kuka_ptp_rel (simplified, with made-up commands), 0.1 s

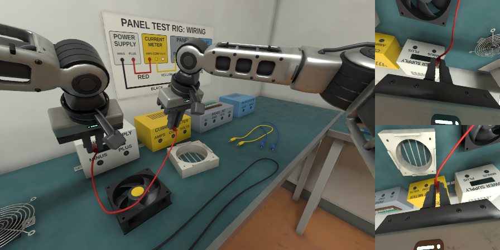R joints 120 40 -104 91 98 -74 36, 548 -168 149, 41 11 -90, -26 97 0, 10. L joints 131 11 -116 92 98 -75 90, 509 40 144, 50 14 -85, -27 96 1, 11. Torso joints 234. Base. Head -23 24. Camera 125 -36 342, 84 -36 -41, -39 -92 0

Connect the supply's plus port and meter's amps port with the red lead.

R: PTP_REL {A1 -1.53, A2 -1.82, A3 -0.07, A4 -3.89, A5 0.42, A6 0.14, A7 -2.55}
R: GRIP(0.0)
L: PTP_REL {A1 -1.21, A2 -1.66, A3 -0.92, A4 -2.66, A5 0.51, A6 0.85, A7 -0.50}
L: GRIP(0.4)
